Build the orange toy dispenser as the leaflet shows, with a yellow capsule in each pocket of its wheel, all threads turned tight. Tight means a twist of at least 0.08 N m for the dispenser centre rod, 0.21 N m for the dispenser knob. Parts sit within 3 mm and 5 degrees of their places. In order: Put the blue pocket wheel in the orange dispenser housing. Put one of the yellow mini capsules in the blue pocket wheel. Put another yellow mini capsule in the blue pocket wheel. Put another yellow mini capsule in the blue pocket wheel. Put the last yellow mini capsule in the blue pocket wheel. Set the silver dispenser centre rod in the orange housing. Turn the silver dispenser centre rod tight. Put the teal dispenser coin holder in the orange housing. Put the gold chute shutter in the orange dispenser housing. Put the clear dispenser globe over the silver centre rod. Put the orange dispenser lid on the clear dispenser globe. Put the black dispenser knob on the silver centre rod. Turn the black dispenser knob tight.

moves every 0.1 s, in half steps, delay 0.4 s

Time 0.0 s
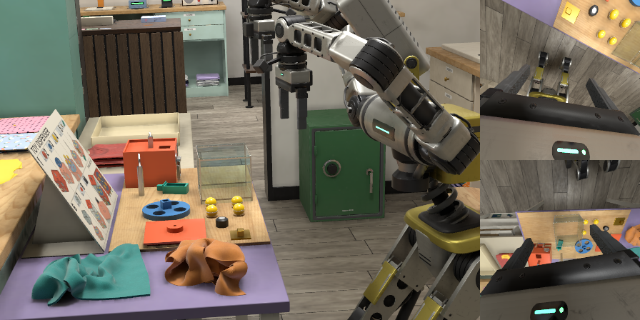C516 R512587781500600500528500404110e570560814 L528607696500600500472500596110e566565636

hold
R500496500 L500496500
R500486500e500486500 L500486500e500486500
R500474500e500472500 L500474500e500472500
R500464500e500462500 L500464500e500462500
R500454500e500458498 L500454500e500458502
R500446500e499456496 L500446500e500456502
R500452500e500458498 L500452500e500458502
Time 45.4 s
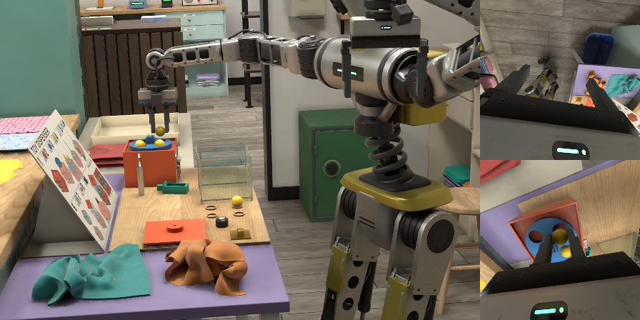C516 R436640818500600500600500498030e507578814 L559568575500600500400500507110e622546589

hold
hold
R500498498500500500510
hold
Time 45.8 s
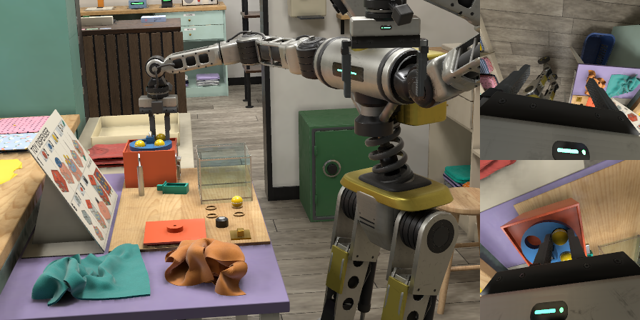C516 R436645818500600500600500498030e507579813 L559568575500600500400500507110e622546589

R500500500
hold
R500490500
R500468500
R506452494500492500500
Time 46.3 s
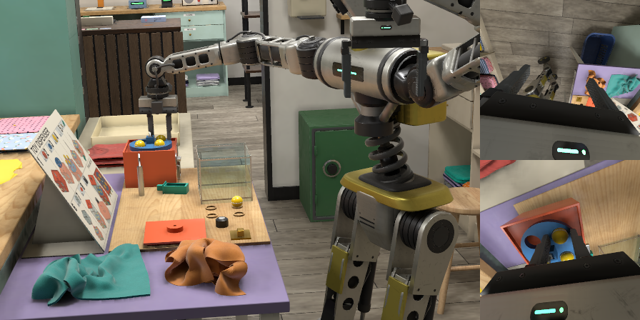C516 R436645818500600500600500498040e507579813 L559568575500600500400500507110e622546589

R514450482502480500500
R524462464506462498500
R539482446510444494500
R547496435510432492500
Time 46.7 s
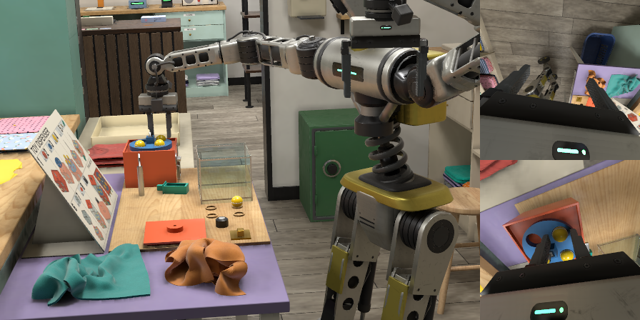C516 R436644818500600500600500498040e507578813 L559568575500600500400500507110e622546589

R551500431510426492500
R551500431510424490500e514504508 Le500498500
R551498431510426486500
R549498429508426486505
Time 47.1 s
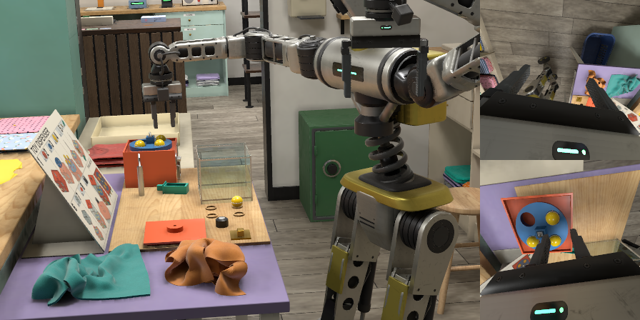C516 R441634811501600504597498526040e512577816 L559568575500600500400500507110e622546589

R551500429508426484500
R551498429508428482500
R551500429508428480500
R551500431506428478500
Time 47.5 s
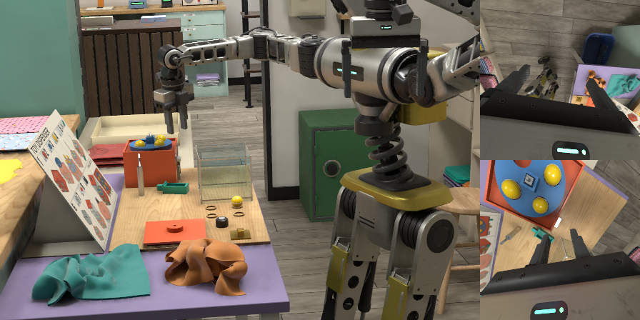C516 R452634795503599514567488573040e516577818 L559568575500600500400500507110e622546589

R551498431506428476500
R551498429506430474500
R549500429506430474500
R549500429506430472500
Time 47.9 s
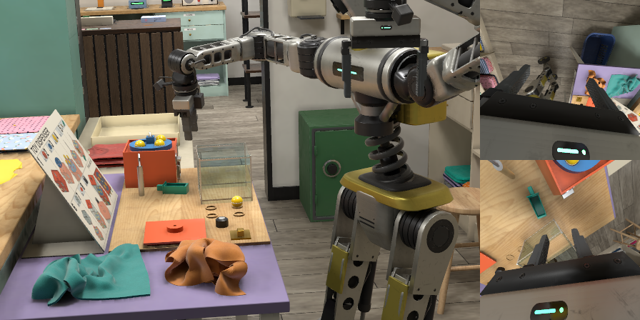C516 R463634780505597523516476596045e513577816 L559568575500600500400500507110e622546589

R551502429506430470500e441504449 Le500500500
R551506431504432470500
R549512431504434468500
R545526436504440470500
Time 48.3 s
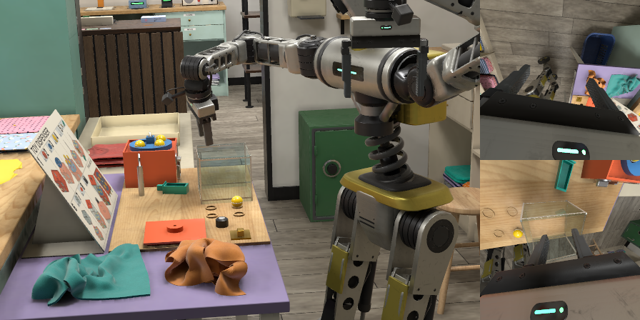C516 R474633764508594532460474588045e503578811 L559568575500600500400500507110e622546589

R535544450502452476500e457514436
R526568466500468482500e471512452
R514590478500482488500
R510590486500488492500
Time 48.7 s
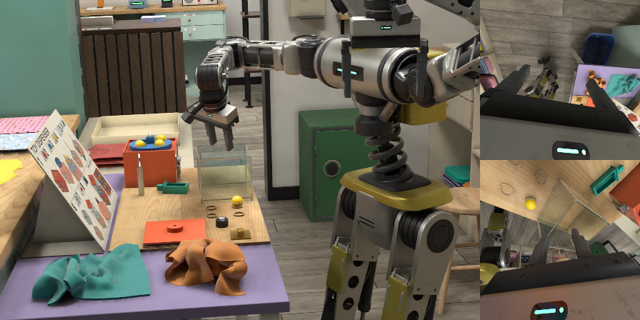C516 R485635749510591541416486553045e489580797 L559568575500600500400500507110e622546589

R506570492500492496500
R502542496498496498500
R502516498
hold
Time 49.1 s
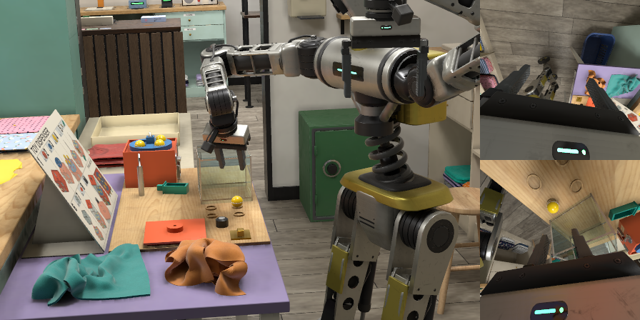C516 R491649740511588546404498528045e482585786 L559568575500600500400500507110e622546589

R500500500
hold
R500506502
R502518504
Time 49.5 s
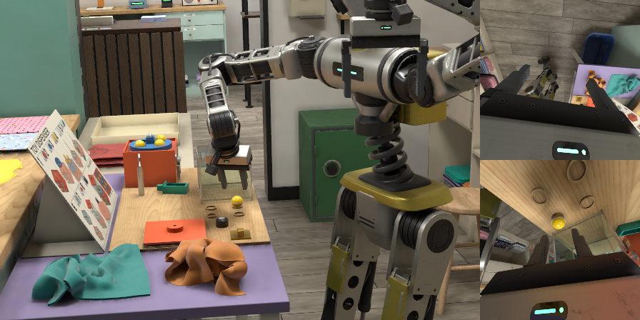C516 R492659739512588546403501524045e481589783 L559568575500600500400500507110e622546589

R502532508
R502542510
R504542510
R502534508
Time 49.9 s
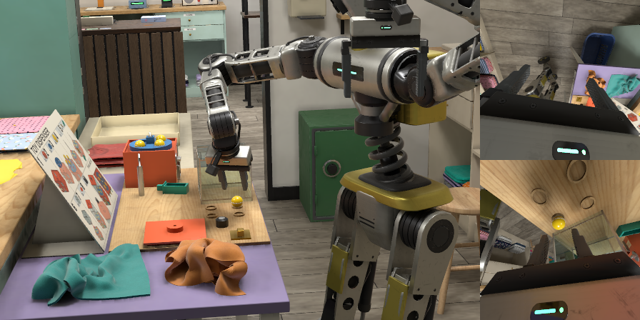C516 R492660739512588546403500524045e481590783 L559568575500600500400500507110e622546589

R502522506
R500510502
hold
hold
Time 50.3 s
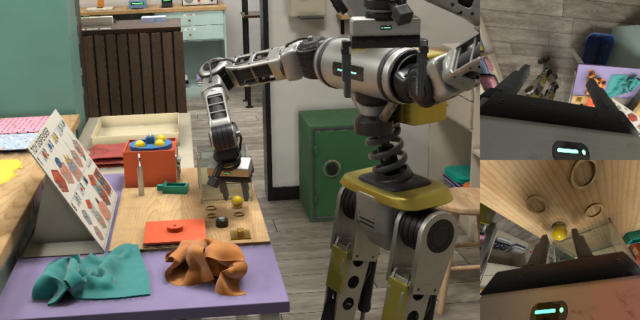C516 R493669741512588546403500524045e482593783 L559568575500600500400500507110e622546589

R500500500500500500482
hold
hold
hold
hold
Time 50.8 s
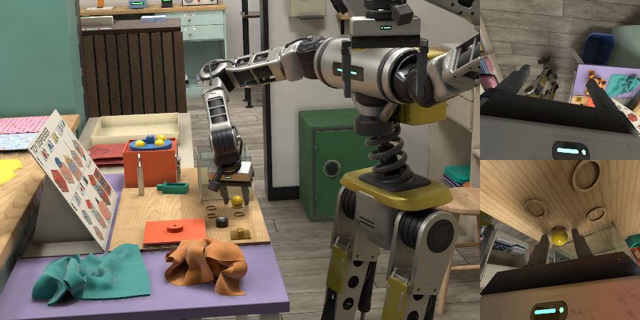C516 R493671742512588546403500524045e482594783 L559568575500600500400500507110e622546589

R500500500500500500496
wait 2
R500480500
R500456500
R500428500
R498408502500502502500
R496398506e504452518
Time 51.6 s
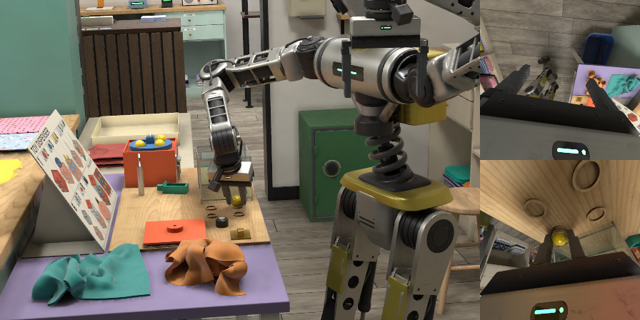C516 R493671742512588546403500524030e482594783 L559568575500600500400500507110e622546589

R494396508502504502500e506456522
R488404514500512504500e514460528
R478420526498518508500e524466538
R457450546498532516500
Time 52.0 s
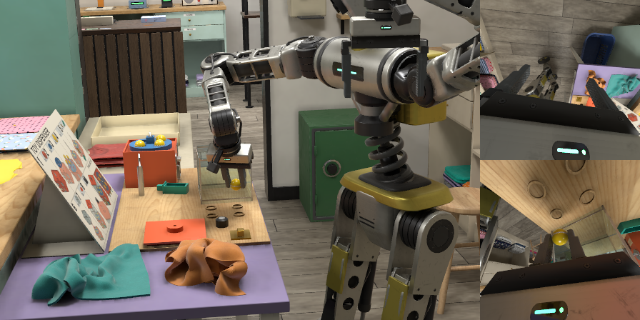C516 R492659742511589545403500524030e483588787 L559568575500600500400500507110e622546589

R439476563496546524500
R431492573494552526500
R429498575492554526500
R429498575492554524500
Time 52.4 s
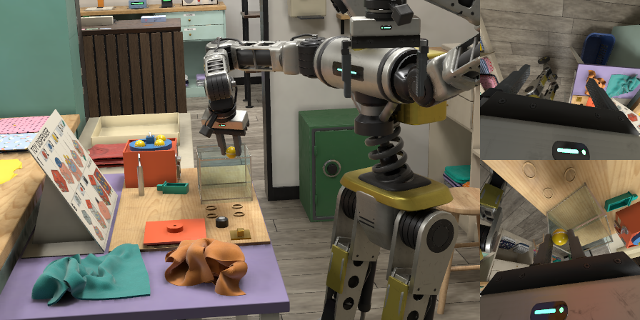C516 R489636745511590543405496532030e486579793 L559568574500600500400500507110e622546589

R427498575492556524500
R427500575492556522500
R429498575492556520500
R429498575492556520500
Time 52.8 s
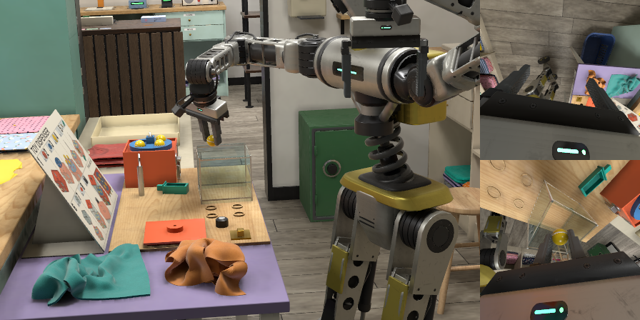C516 R477633758510593536422485561030e499578807 L559568575500600500400500507110e622546589

R429498575492558518500
R427498575490558516500
R427500573490558516500
R427498573490558514500
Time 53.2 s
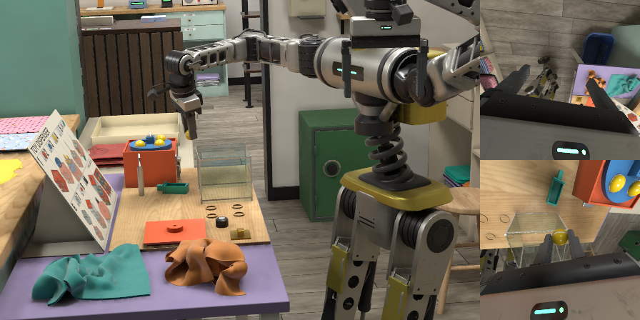C516 R460632777507597525463480591030e508577814 L559568575500600500400500507110e622546589

R427498573490558512500
R427500571488558510500
R429502569488558508500
R437510561490550506500
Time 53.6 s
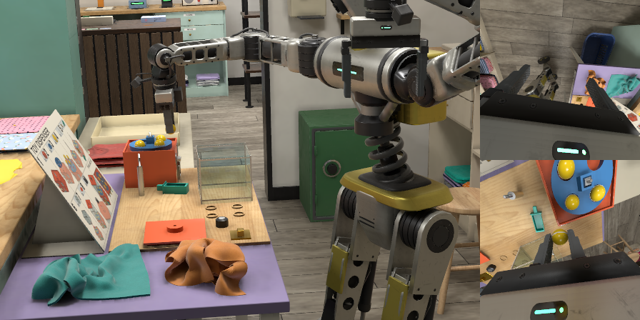C516 R446632792505599516503484599030e508577814 L559568575500600500400500507110e622546589

R447522549492540504500e445500449
R466534530496526504500
R482538512500512502500
R494530502
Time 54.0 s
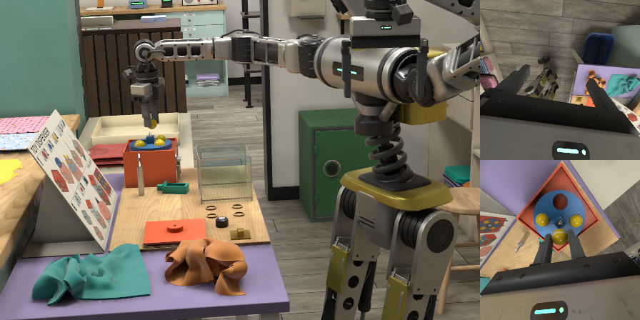C516 R431631808502600505546494589030e500578808 L559568575500600500400500507110e622546589

hold
hold
hold
R500512498
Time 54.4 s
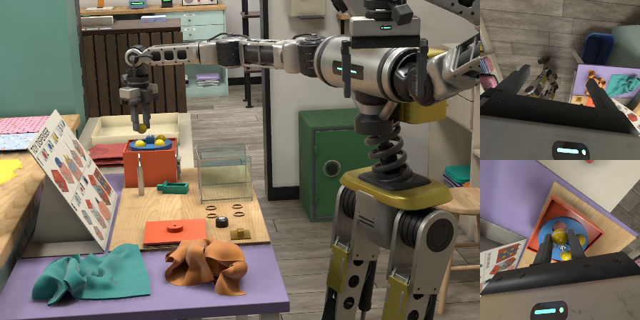C516 R422638818500600500568500573030e491579800 L559568575500600500400500507110e622545589

R500524498
R500528500
R500524500500502502500
R500514500
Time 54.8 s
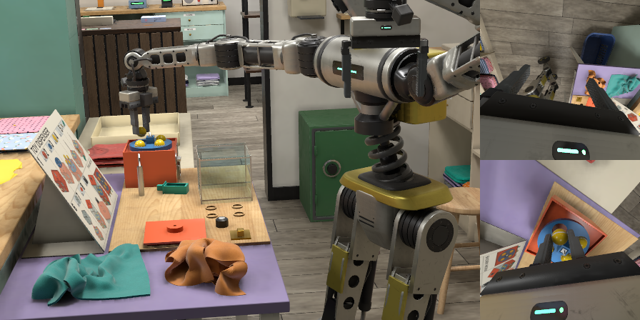C516 R422639818500600500568500573030e491579800 L559568575500600500400500507110e622545589

R500504500500500500500
hold
hold
R500500500500500500510
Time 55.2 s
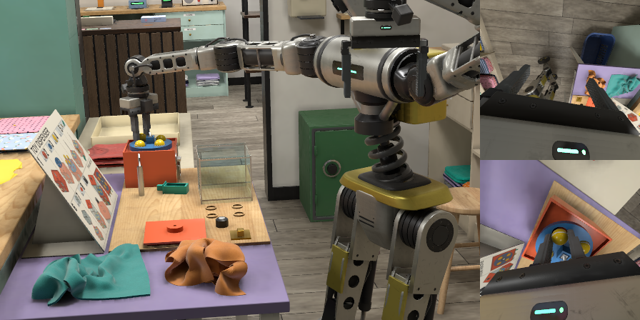C516 R422645818500600500568500573030e491581799 L559568575500600500400500507110e622545589

hold
hold
hold
R500496500
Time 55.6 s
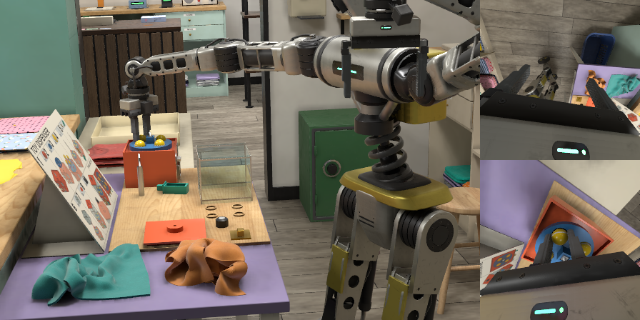C516 R421645818500600500568500573030e491581799 L559568575500600500400500507110e622545589

R500478500
R500460498500496500500
R500452488500482500500
R502456476500464500500
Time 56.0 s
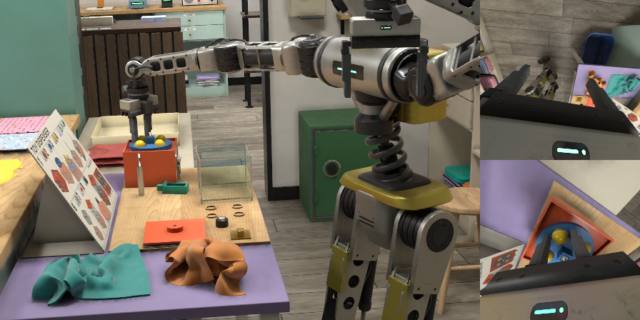C516 R421645818500600500568500573040e491581799 L559568575500600500400500507110e622545589

R502474464500444500500
R504490456500430500500
R505498450500424500500
R505500450500424500500
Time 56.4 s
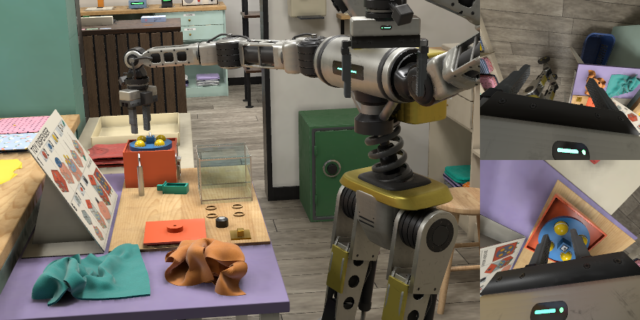C516 R422637816500600500561500579040e492579800 L559568575500600500400500507110e622545589

R503500448500424500500
R503502448500424500500
R505504450500424498500
R505506450500424498500
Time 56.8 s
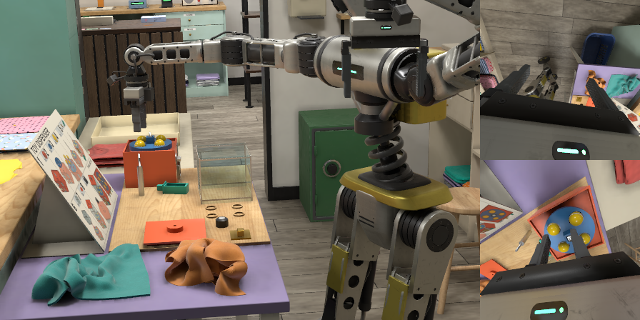C516 R422634806500600500513500599040e495578803 L559568575500600500400500507110e622545589

R505506448498424500500
R505506448498424500500
R505506450500424500500e494494494 Le500500502
R503508450500422500500
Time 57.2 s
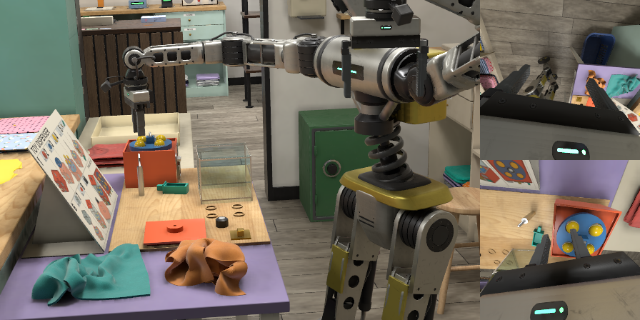C516 R423635796500600501463499593040e495578804 L559568575500600500400500507110e622545589

R503508450500424500500
R505510454500428500500
R504512462498442500500
R502512472498460500500
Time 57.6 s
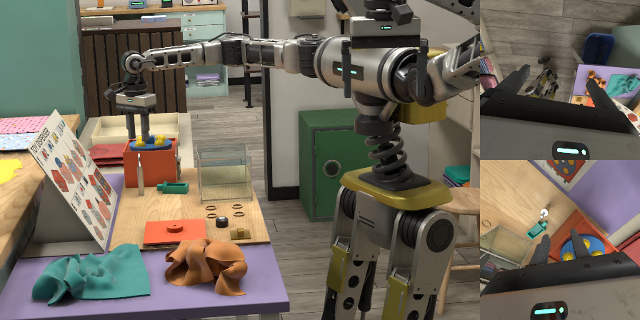C516 R424636784500600500414500551040e494578803 L559568575500600500400500507110e622545589

R500508486500478500500
hold
hold
hold
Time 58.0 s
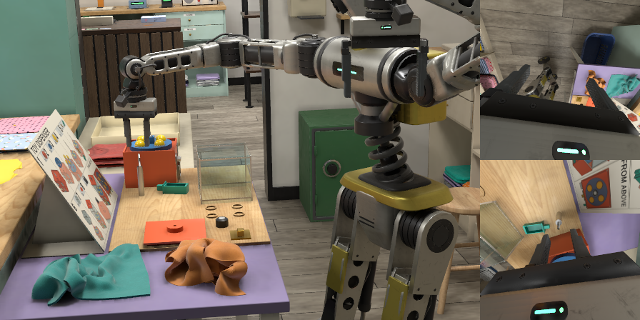C516 R425639774500600500400500504040e492579801 L559568575500600500400500507110e622545589

R502524500
R502550500
R500576500
R500588500
